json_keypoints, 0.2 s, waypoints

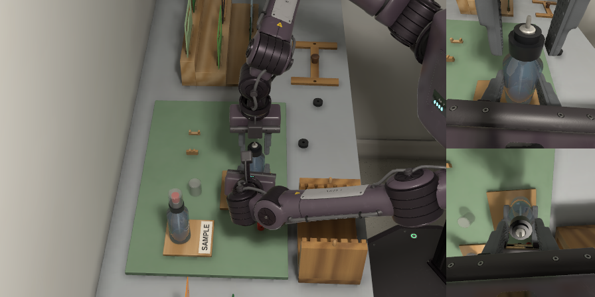R 476 -242 140, 0 0 -100, -87 49 0, 44. L 475 -243 70, -53 -73 -43, -81 59 0, 47. Base. Camera 1019 709 1300, -30 -62 -73, -89 46 -3
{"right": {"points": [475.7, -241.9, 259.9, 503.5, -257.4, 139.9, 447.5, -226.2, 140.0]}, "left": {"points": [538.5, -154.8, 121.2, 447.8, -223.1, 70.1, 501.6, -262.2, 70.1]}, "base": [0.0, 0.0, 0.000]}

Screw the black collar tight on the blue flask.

{"right": {"points": [475.8, -241.8, 259.8, 507.5, -243.3, 139.7, 443.5, -240.3, 139.9]}, "left": {"points": [538.4, -154.7, 121.3, 451.6, -225.8, 70.2, 497.7, -259.3, 70.2]}, "base": [0.0, 0.1, 0.000]}
